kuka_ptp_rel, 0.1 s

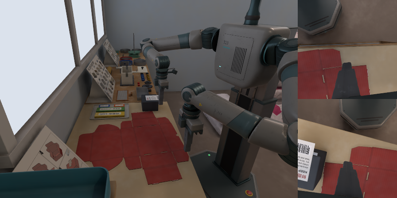R joints 72 52 -91 136 72 -87 97, 409 -228 107, -1 0 -100, 22 98 0, 0. L joints 61 41 -72 119 71 -99 61, 503 186 105, -2 1 -100, 22 98 1, 0. Torso joints 725. Base. Camera 915 667 644, -38 -81 -45, -91 42 1

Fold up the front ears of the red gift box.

R: PTP_REL {A1 -1.99, A2 -0.30, A3 -0.74, A4 -1.43, A5 -2.38, A6 1.29, A7 -0.55}
L: PTP_REL {A1 -1.42, A2 -0.25, A3 -0.69, A4 -1.24, A5 -1.78, A6 1.41, A7 -0.77}
L: GRIP(0.4)
